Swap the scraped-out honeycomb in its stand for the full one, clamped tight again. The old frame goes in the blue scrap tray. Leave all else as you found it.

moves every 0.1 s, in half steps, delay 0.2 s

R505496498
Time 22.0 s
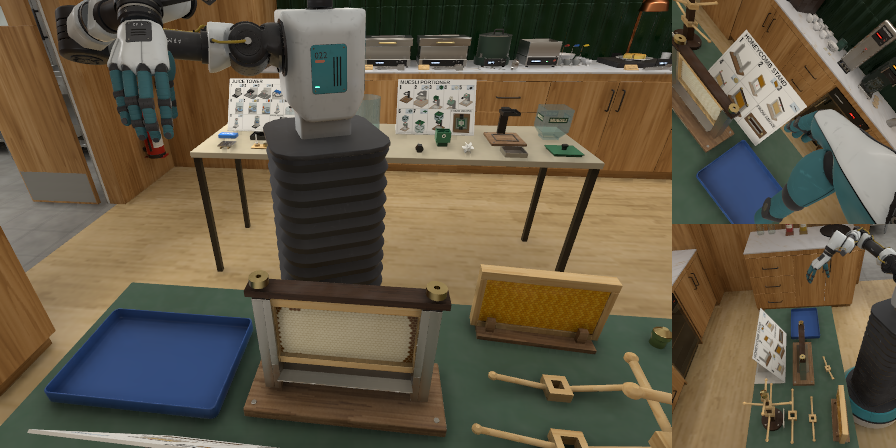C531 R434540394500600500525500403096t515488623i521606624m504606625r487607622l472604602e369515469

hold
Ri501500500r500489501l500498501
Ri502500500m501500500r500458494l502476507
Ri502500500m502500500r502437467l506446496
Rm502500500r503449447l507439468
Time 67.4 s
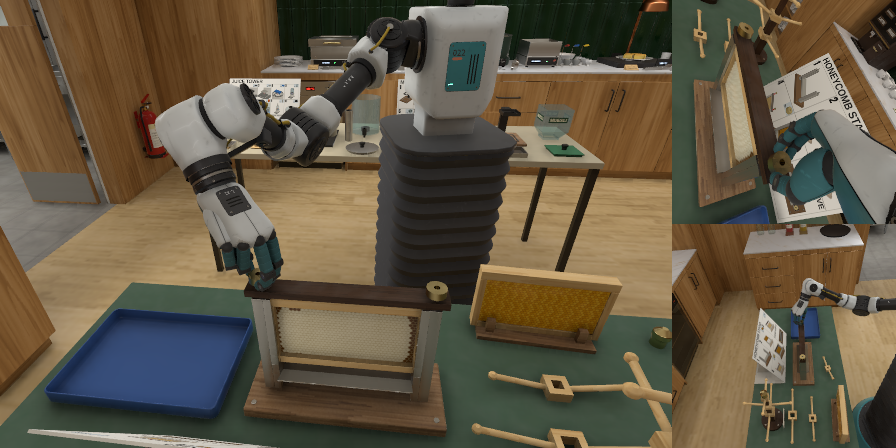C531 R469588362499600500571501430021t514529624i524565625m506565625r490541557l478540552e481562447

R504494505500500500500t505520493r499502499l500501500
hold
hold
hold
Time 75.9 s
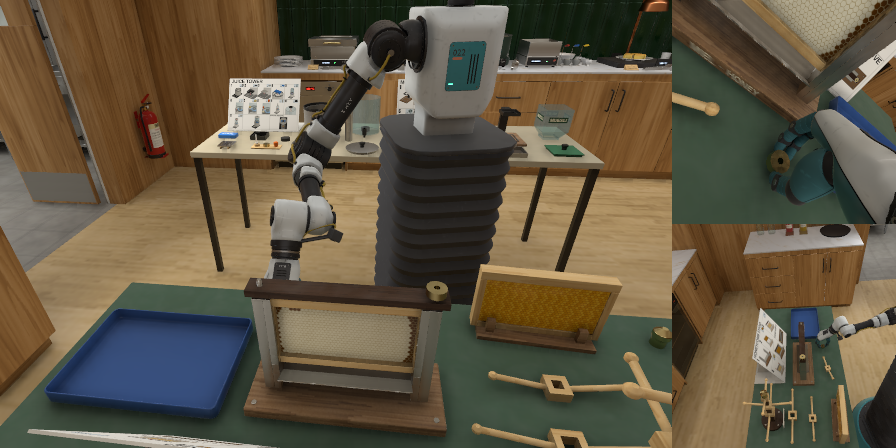C531 R473648397500600500488500401022t515529624i524567626m506565625r490543556l478542551e480592501

R502494501t500496500i500504500m500504500
R503482499t500491500i500508500m500509500r500499502l500499502
R503466499i500506500r500499504l500499503
R503448499t500495500r500497505l501497504
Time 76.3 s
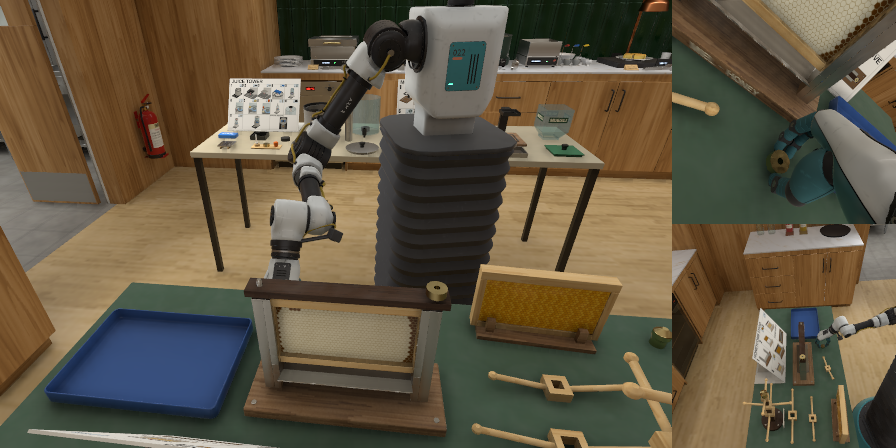C531 R473647397500600500488500401027t515526624i524570626m506568625r490543556l478542551e480591501

R502440501r500499506l501499505
R502456501
R502482501i499500500r500501503l500500503
Rr500500502
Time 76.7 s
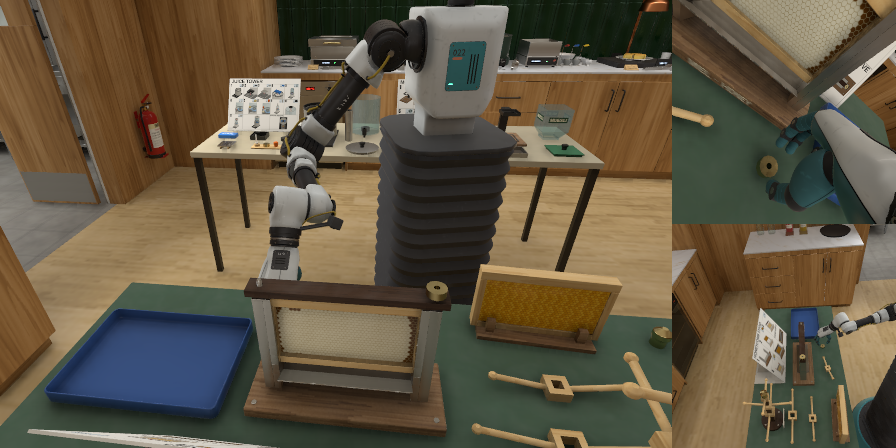C531 R473638397499600500488500401042t515519624i524576626m506575625r490540561l479539555e474587501

Rr500500502l500500502
R504494497500502500500
R515476492500508500500
R529454484500516500500
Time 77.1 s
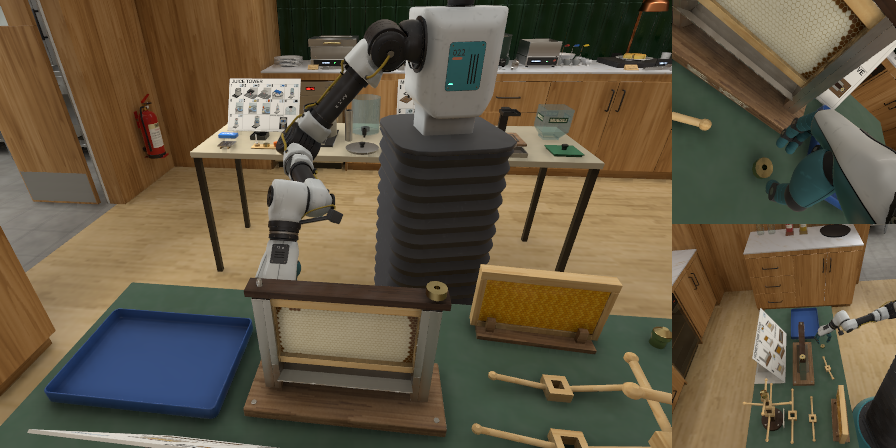C531 R473637397500600500488500401042t515519624i524576626m506575625r490540565l478539559e473585501

R543432478500526500500
R552420473500532500500
R557412469500534500500
R558410467500534500500
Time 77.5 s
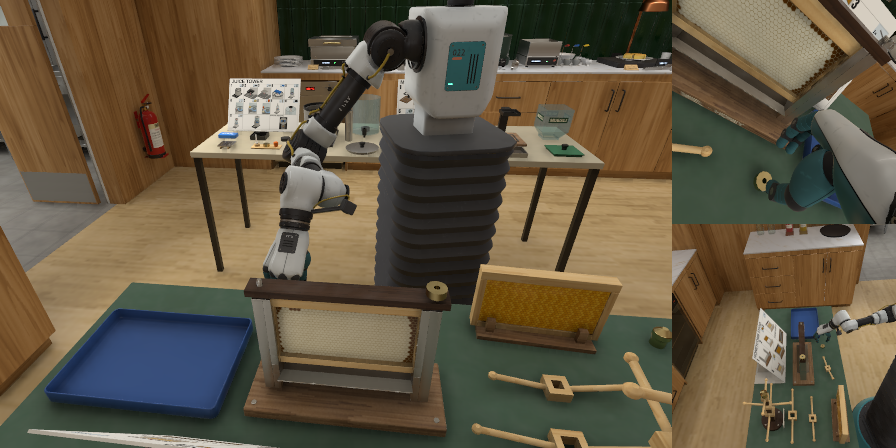C531 R479626393500600500475500403042t515519624i524576626m506575625r490541566l478540559e477589498

R558412467502534501500
R558410467502536501500
R558412467502536501500
R560412468502536501500
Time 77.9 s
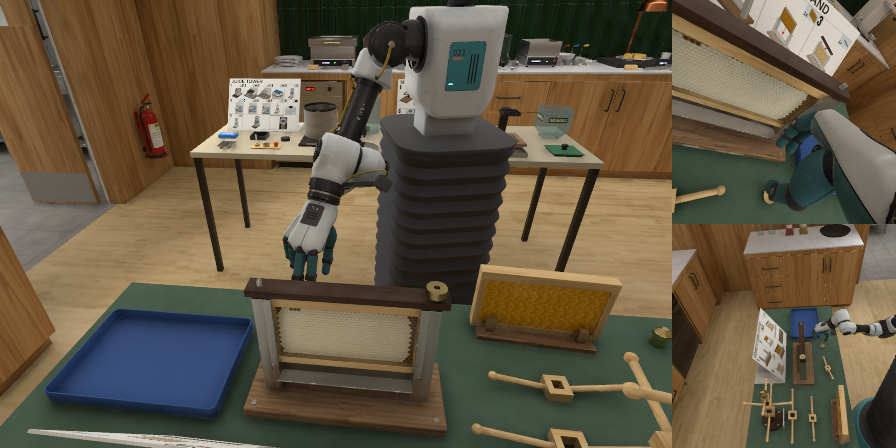C531 R491608387500600500451500413042t515519624i524576626m506575625r490541566l478540559e497598481

R561414466502534501500
R564418464502536501500
R568438457501536503500
R575454447499536502500
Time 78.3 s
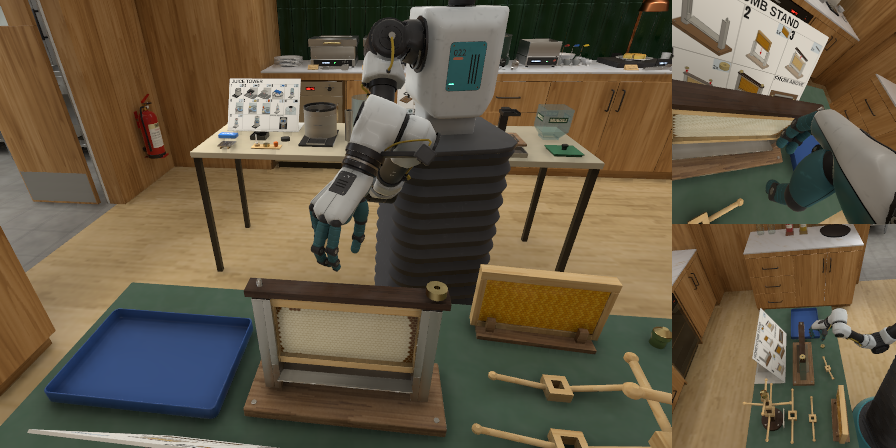C531 R501593380501600500433500426042t515519624i524576626m506575625r490541566l478540559e523596460

R582474439500536500500
R581486436500536500500
R579494435500534500500
R575496440499532502500
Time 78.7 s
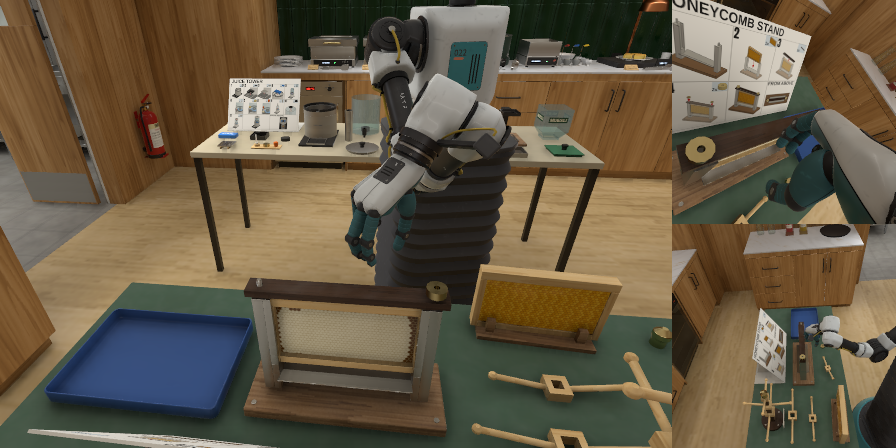C531 R518583368500600500414501449042t515519624i524576626m506575625r490541566l478540559e543584445

R561498453499524502500
R545498465498518499500
R525498484498510499500
hold
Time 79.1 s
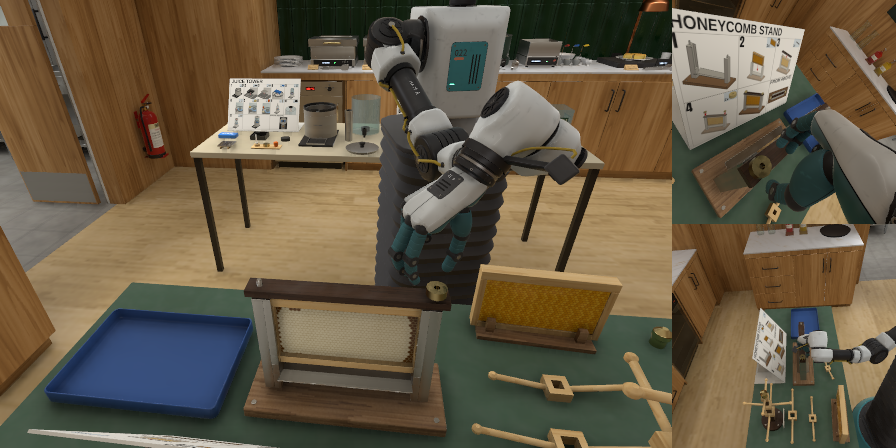C531 R532583356499600501405499468042t515519624i524576626m506575625r490541566l478540559e553570437

hold
hold
hold
hold
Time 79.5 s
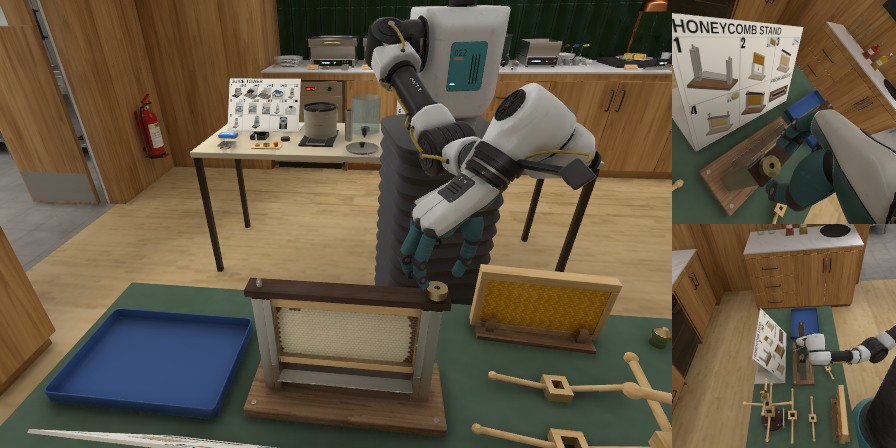C531 R534583354500600500404500471042t515519624i524576626m506575625r490541566l478540559e554567435

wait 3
R503506504
R503516504
R503520504t501506500i500496500m500498500
R501518503t500504501i500495500m500496501
R501514503t500504501i500494500m500490501
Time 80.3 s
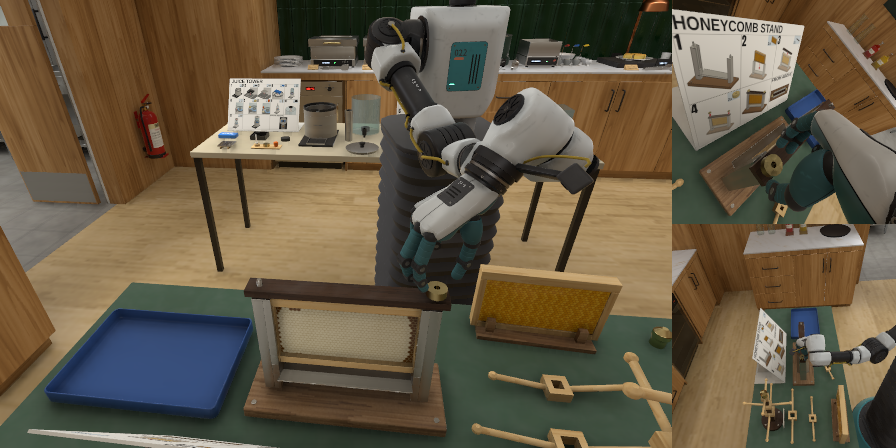C531 R534585354500600500404500471042t515519624i524576626m506575625r490541566l478540559e554568436

R501510503t500504500i500494500m500495500
Rt500505500i500494500m500494500
Rt501508498i500496499m500497498
Rt501513496i499494498m500494497r500500497l500500498
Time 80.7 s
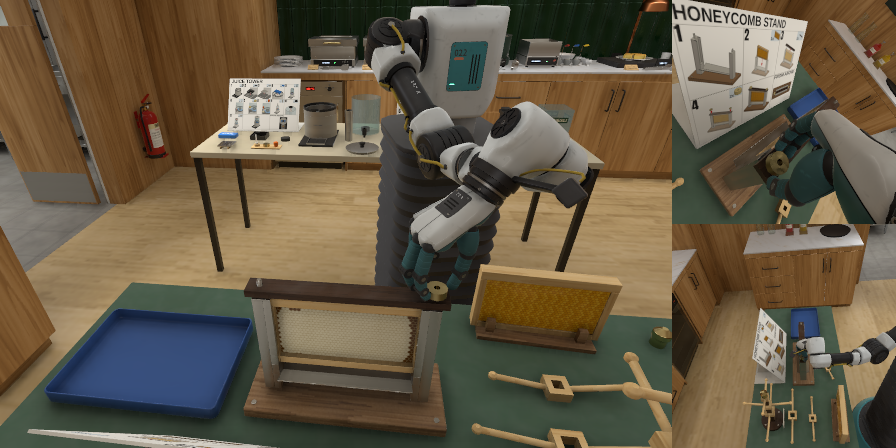C531 R534589354500600500404500470030t515524625i524569626m506568626r490541566l478540559e554569437

Rt502519494i499491497m500492496l501500497
hold
Rt501518495i499490498m500492498r500500497l501501498
Ri498490497l500500498
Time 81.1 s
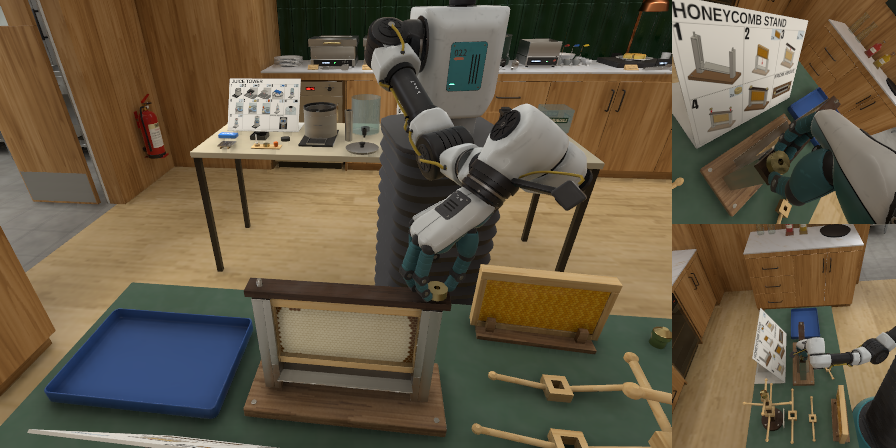C531 R534589354500600500404500470023t515528624i524567625m506566624r490541564l479540558e554569437

Rt501519494m499491497r500500497l500500498
Ri498489497r499500497l500500498
Rt501520494l500501498
Rr500501497l500501498
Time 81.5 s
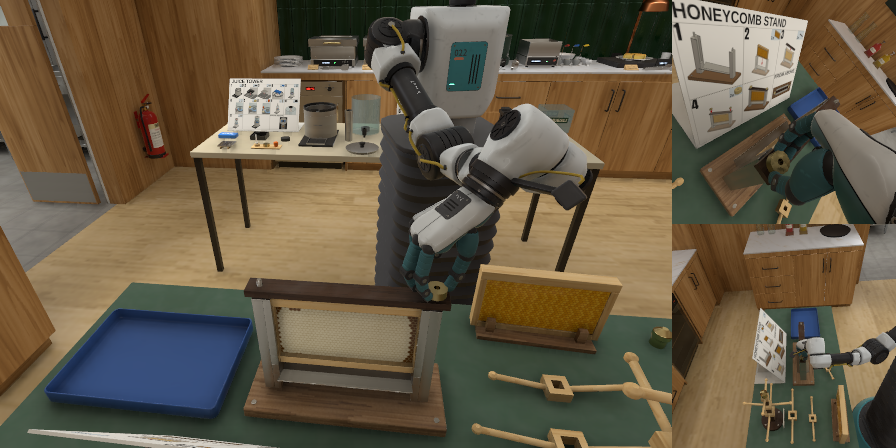C531 R534589354500600500404500471022t516529624i524566625m506565625r491541561l479540555e554569437

Rr500501498l500501498
R503494504
Rr500501499l500501499
hold
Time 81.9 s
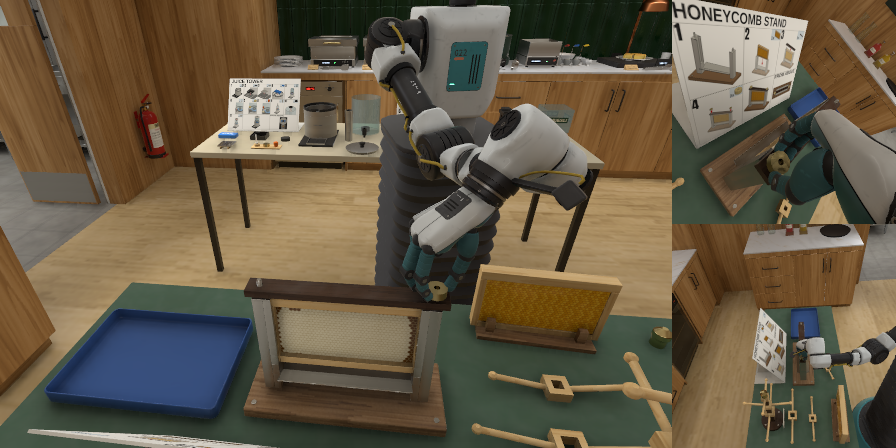C531 R534589354500600500404500471022t515529624i523566625m506565625r490541558l478541553e554569437

hold
Rr499501499
R501494503500492500500
R501494503501456498500
R501494503499416497500
R502494505498392499500
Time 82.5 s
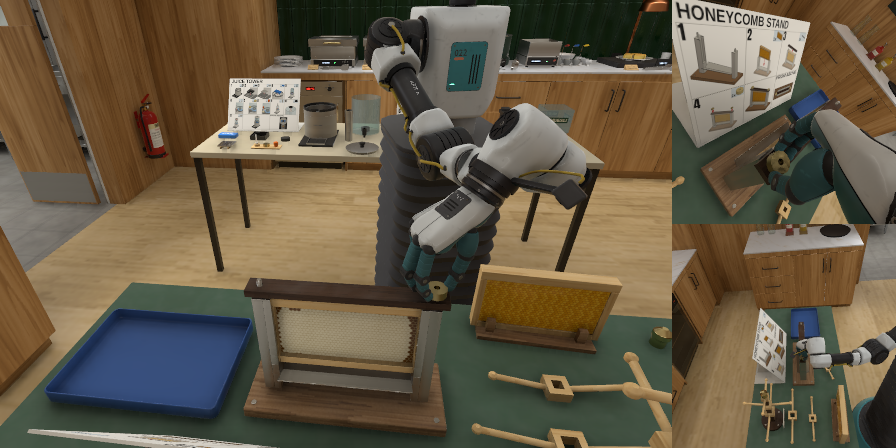C531 R534589354500600500406500466022t515529624i523567625m505565625r490543556l478542551e554570437

R503494504497386501500
R501496503499384502500
R503496504500384500500
R504494502500382500500
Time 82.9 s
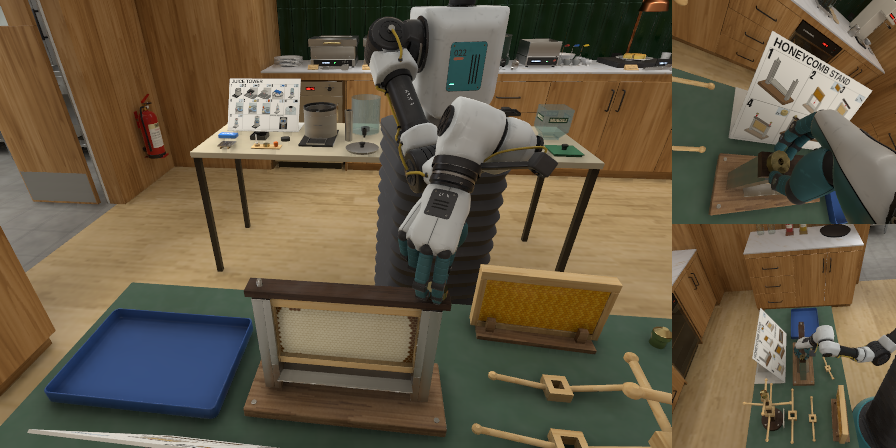C531 R534589355500600500456500410022t515529624i523567625m505566625r489543556l478542551e549580444

R504494502500382500500
R503494504499382497500
R503494504499382497500
R503494504501384498500
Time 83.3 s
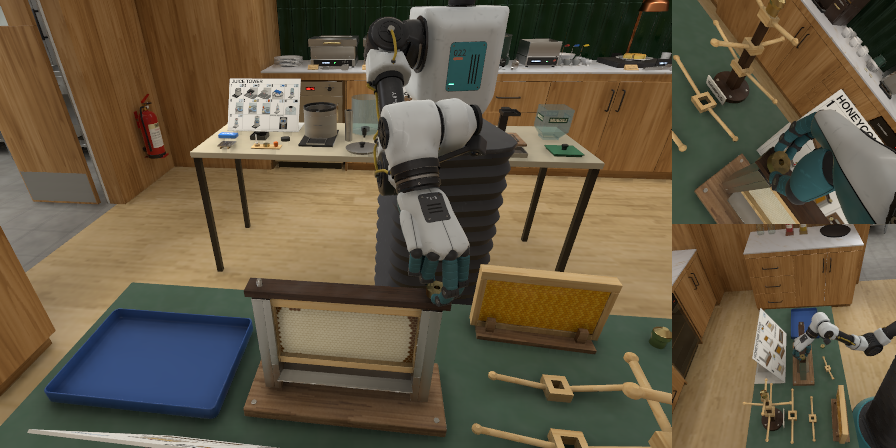C531 R533589354499600500527501404022t514529624i523567625m505566625r489543556l478542551e533583443

R504494505501390498500t501516495i499491497m501492497
R504494505499424497500t500506498i500497499m500497499
R504494505499470497500t500499500i500501500m500501500
R503494506500534500500t501498500i500504500m499503500
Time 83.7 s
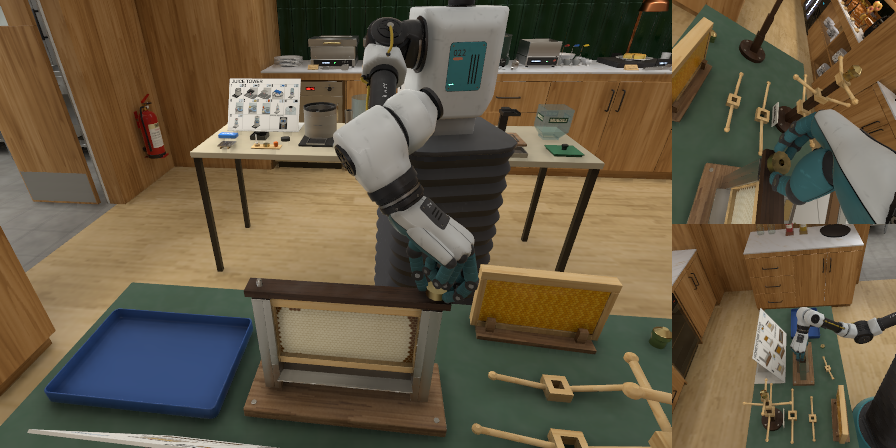C531 R533589354500600500592500462022t513529624i523566625m506566625r489543556l478542551e521571434

R503496506502586501500t501497500i500506500m500505500
R504498505500612500500t501493500i500508500m500508500r500498503l500500502
R504498502500616500500i500504500m501506500r500498506l501498505
R503498499500618500500t501496500m501503500r501498506l500499503
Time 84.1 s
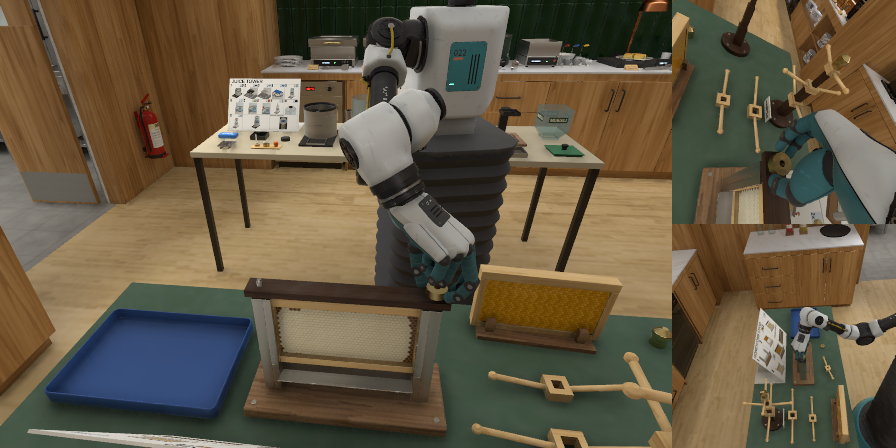C531 R534589355500600500576500435030t514525624i523571625m505570625r489543556l478542551e521574437

R502498501502618501500r500500502l501498505
R502498501501616503500r500500502
R502498501501618503500t500504500i500496500m500496500r500500504l501499504
R504496502501618503500
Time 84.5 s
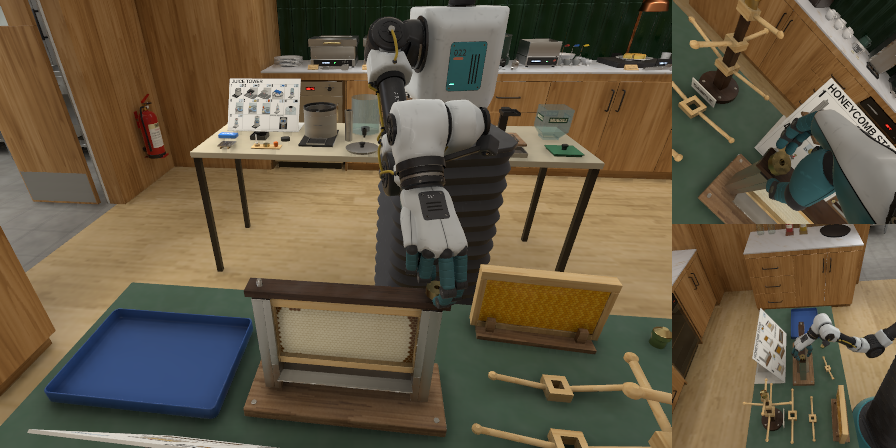C531 R534589355502600501502501400039t515520624i523574625m506574625r490540562l478540557e536583444

R504496502501618503500t500508500i500492500m500491500
R502496501503614504500t500502500i500499500m500499500
R502496501503608504500t501507498i500497499m500497499r500500499l500500499
R501496503500576504500t501514496i499494498m500495497r500500497l500500497
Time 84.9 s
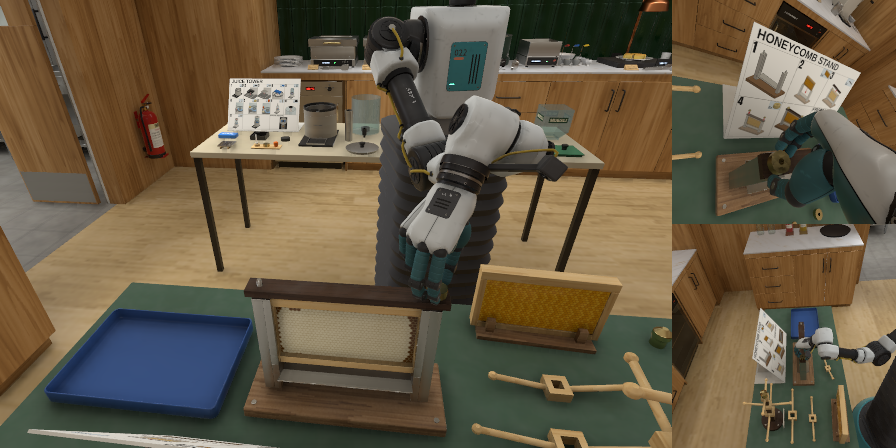C531 R534589355502600500427501432028t515526624i524569625m506569625r490540566l479539560e551579443

Rt502519494i499491498m500492497l501500497
R500494504500474500500r500500497
R501494503500424500500t503519495i499490498m499491498r500500497l501501498
R501496503500394500500i499489497l500500498
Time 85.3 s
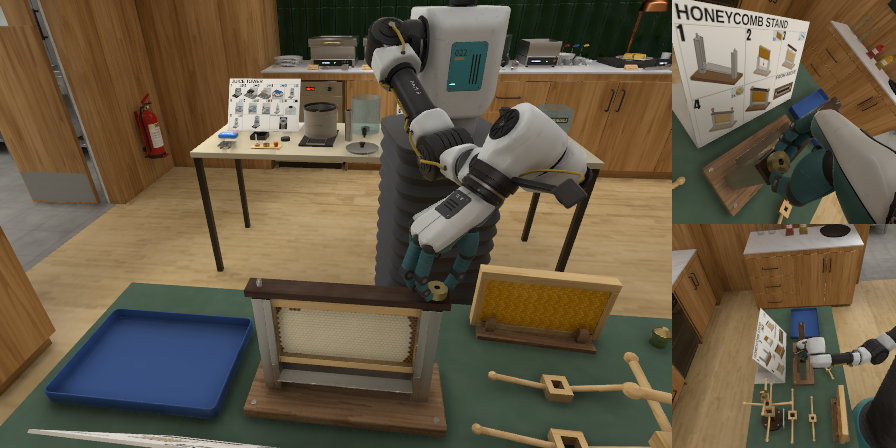C531 R534589354500600500405500467023t515529623i524568625m506567624r490540563l479539557e554570437

R501496503500386500500i499488497m500491497r500500497l500500498
R501496503498382499500t501519494l500500498
R504496502497384501500r500501497l500501498
R504496502497382501500
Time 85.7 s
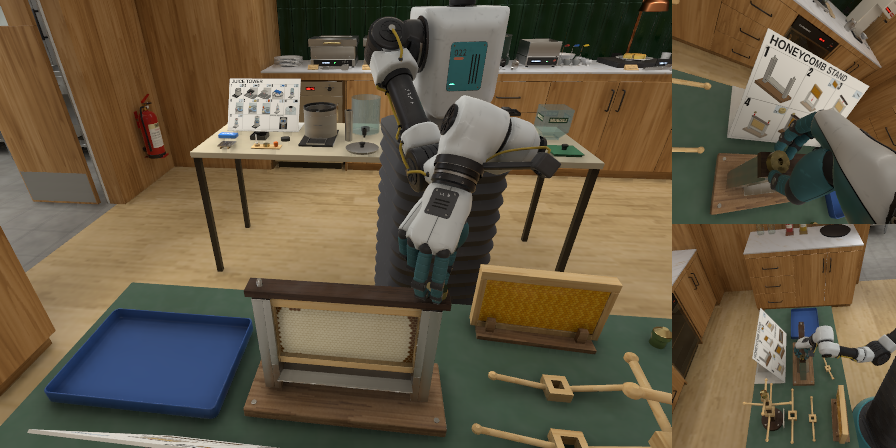C531 R533589355501600501452501412022t516530624i524568625m506566625r490540560l479540555e550580444

R504496502500384500500l500501498
R505496503501384498500
R505496503501382498500r499501499
R504496505499382497500
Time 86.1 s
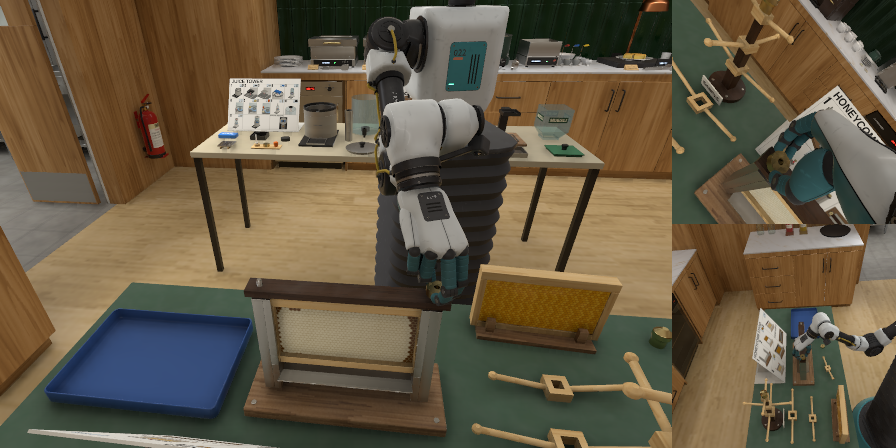C531 R533589354499600500533501406022t516530624i524567625m506566624r490541557l478541552e534583443

R504496505499384497500
R504496505499416497500i498489497r500502499l500501499
R506496505499462497500
hold
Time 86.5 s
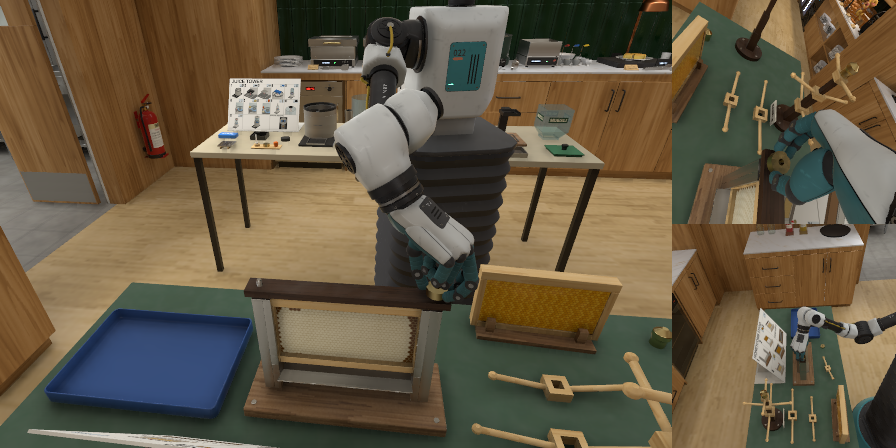C531 R533589354500600500592500460022t515530624i524567625m506566624r490542557l478541552e521572435

hold
R503496504500500500500
hold
hold
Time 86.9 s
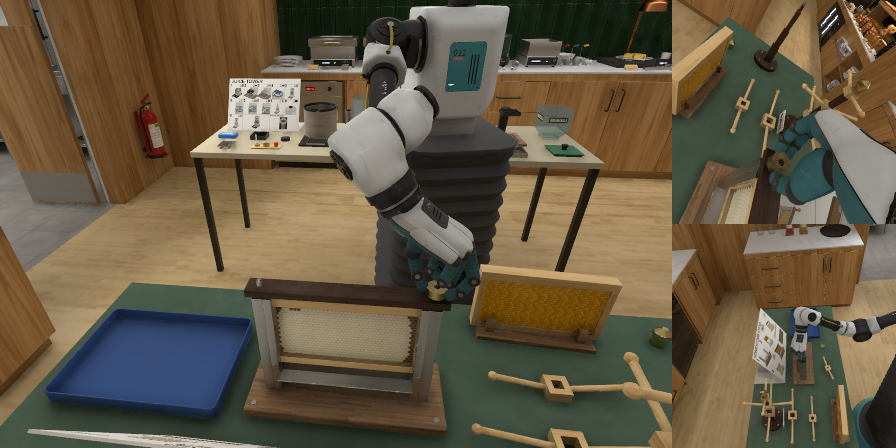C531 R533589354500600499595499468022t514529624i524567625m506566624r490543556l478542551e520568432

hold
hold
R503496504500500500500
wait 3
Rt502512496i499494498m500495498
R503496506502508501500t500502500i500499500m500499500
R503496506502546501500t500498500i500502500m500502500
R504496505502590501500t500496500i500504500m500503500
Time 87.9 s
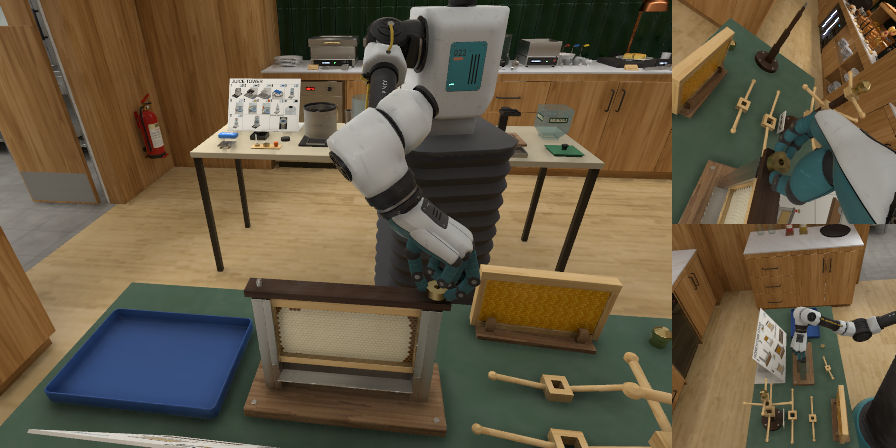C531 R533589354501600499595499469022t515529624i524567625m506566624r490543556l478542551e520568432

R504498505500612500500t501493500i500506500m500506500r500499501l500499501
R504498505500616500500t501493500m500506500r500500503
R504498502499618502500m500503500r500499504l501498505
R503498499499618502500r500498507l501499503
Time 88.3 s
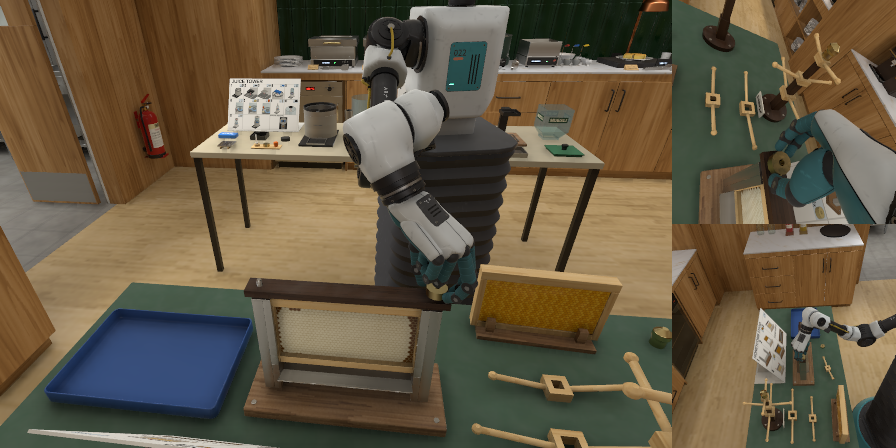C531 R533589355500600501567500426031t514525624i524571625m506571625r490543556l478542551e523578439

R504496500499618502500l501499506
R504496502501616503500t500504500i500495500m500496500r500498506l501499505
R503496504501618503500t500501500i500499500m500499500
R502496501501618503500t500508499i500497499m500497499r500500501l500500501
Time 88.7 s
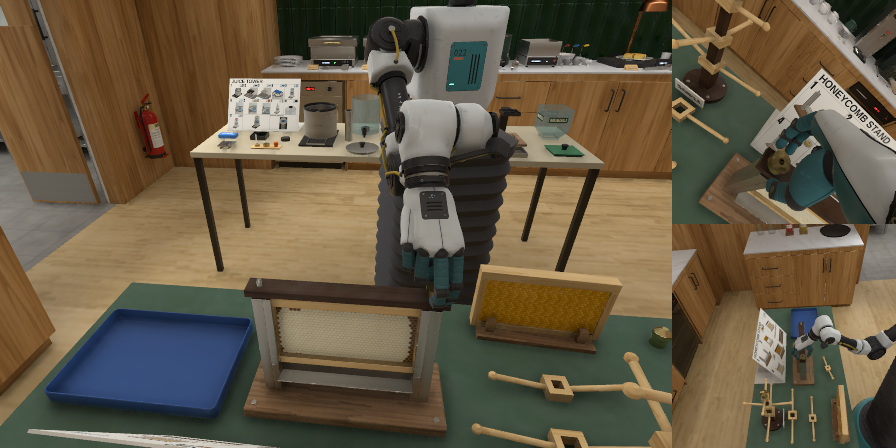C531 R533589355501600500500500400038t515520624i524574625m506574625r490541562l478540555e541583445

R502496501501614503500t500508500i500495500m500491500l500500501
R502494501501608503500t500501500i500499500m500499500
R502494501501572503500t500499501i500499501m500499501
R501494503501526503500t501502500i500499500m500499500
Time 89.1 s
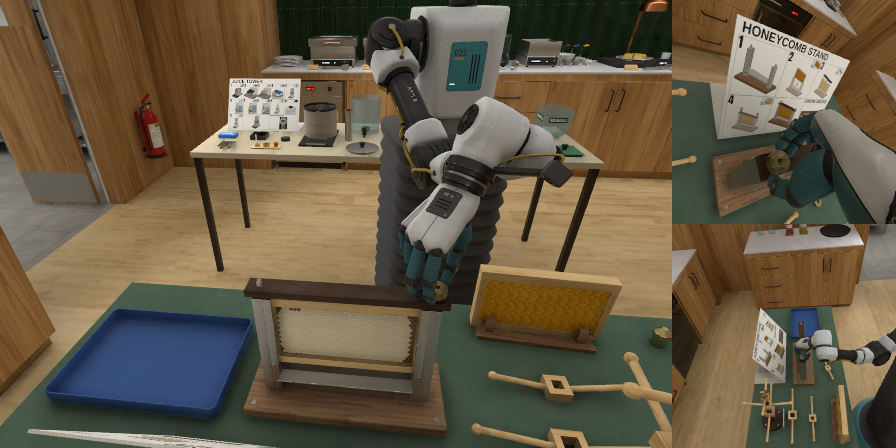C531 R534589355502600500419501441027t515527623i524570625m506569624r490540566l479539559e552576441

R503496504499468502500t501512497i499494498m500493498r500500498l500500498
R503496504500420500500t502520494i499490497m500489496r500500497l501500497
R502496505500394500500t502521493i499490497m500490496r500500497
R500496504500386500500t501519494r500500497l501501497
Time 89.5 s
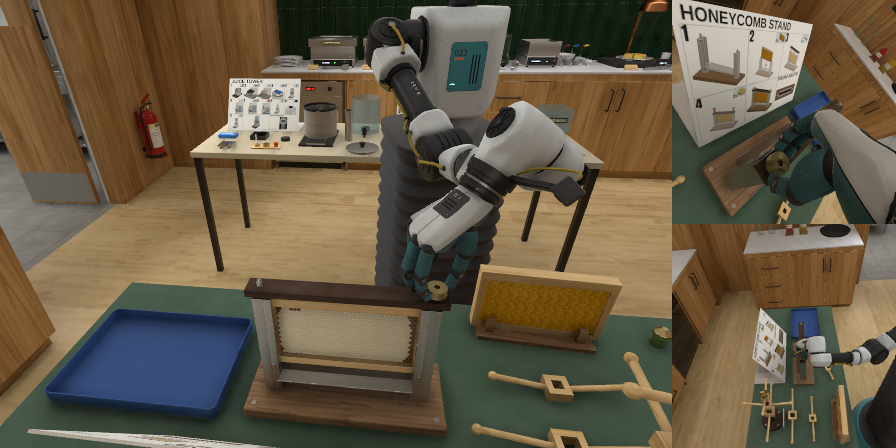C531 R534589354501600500408501460024t516528624i524567625m506566625r490540565l479539559e554572438

R501496503497384501500r500500497
R501496503498382499500l500500498
R503496504498380499500t500518494i498490498r500500497l500500498
R504496502500382500500
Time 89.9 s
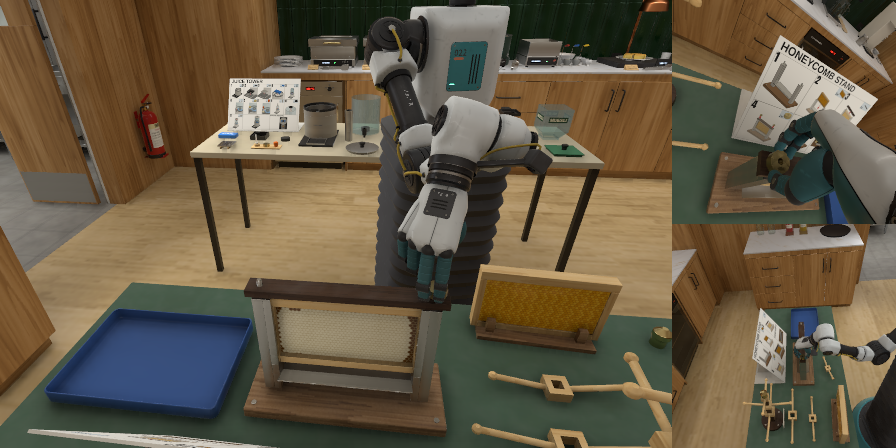C531 R533589355500600500463500407022t517530624i524567625m507566624r490540561l479540556e547582445

R503496504500384500500t500518494m499490496r500501497l500501498
R503496504501382498500
R503496504501382498500
R503496504501386498500t501516495i499491498m500491497r500501499l500501499
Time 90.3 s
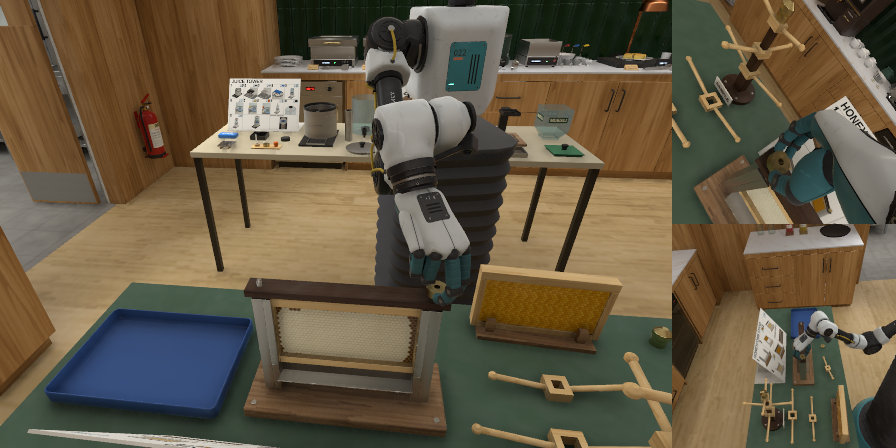C531 R533589354499600500535500406022t516530623i524567625m506566625r490540559l479540554e529581442

R504494505502420496500t500507498i500497499m500496499l500500499
Rt500499500i500501500m500501500r500500501l500500501
R503496506500528500500t500498500i500503500m500503500r500499501l500499501
R502496505500580500500t501497500i500506500m500505500
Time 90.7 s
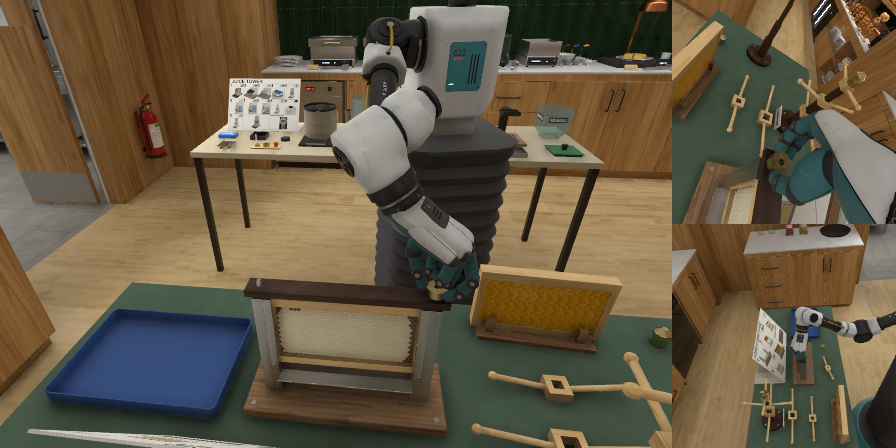C531 R533589354500600500594500465022t515529624i524566625m505566625r490542557l478541552e520569433

R502496505500608500500t501493500i500507500m501507500r500500502l500500502
R503496504500616500500i500504500r500498503l500500503
R504498500500618500500r500499506l500500503
R504498500500618500500l500500503
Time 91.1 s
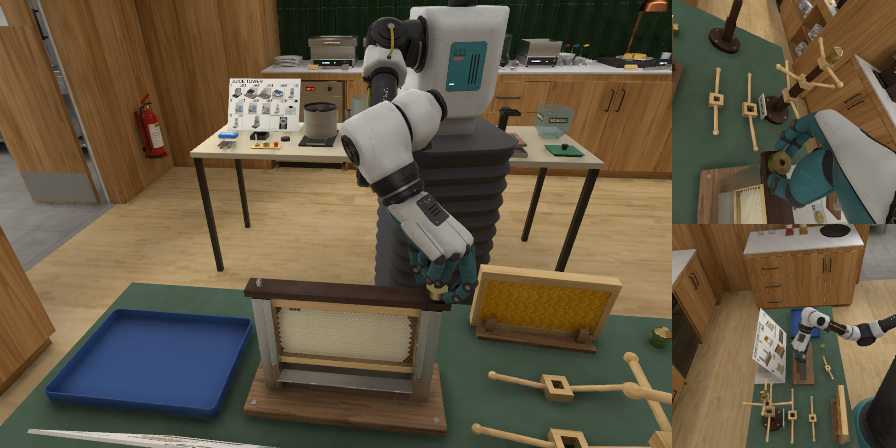C531 R533589355500600500570500429032t516525624i524572625m506571625r490541558l478540553e523578439

R502498501501618503500
R502496501501618503500t499503500i500497500m500497500r500501503l501499503
R502496501501616503500t499504500i500496500m500496500
R504496502501616503500t499507500i500493500m500493500
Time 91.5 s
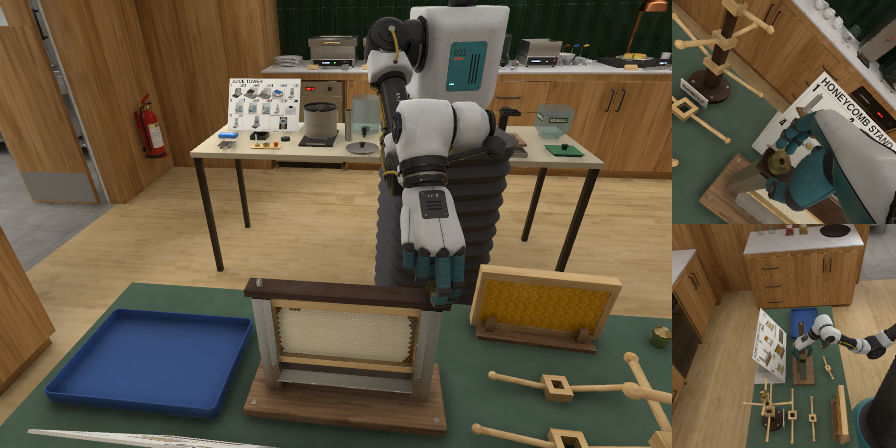C531 R533589355502600500493500400039t516520624i524574625m506574625r490540564l478540557e540583445

R504496502503616504500t500505501
R502494501503610504500t501505499i500498499m500498499r499500499
R501494503501582503500t501511497i499495498m500496498r500500497l500500498
R501494503499538502500t502518494i498491498m500493497
